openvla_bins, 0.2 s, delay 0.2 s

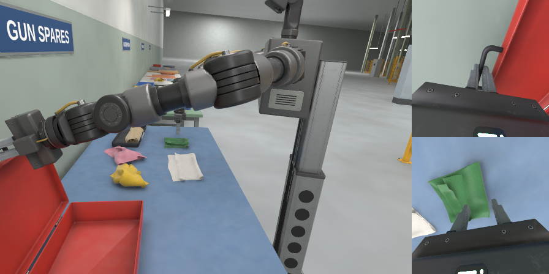R -175 -39 1592, -7 95 31, -6 -32 95, 49. L -443 35 519, -95 31 -6, 27 89 36, 10. Base. Camera 1351, 7 -95 -32

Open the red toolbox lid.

128 128 128 128 128 128 114 126 128 128 127 127 129 1 128 128 128
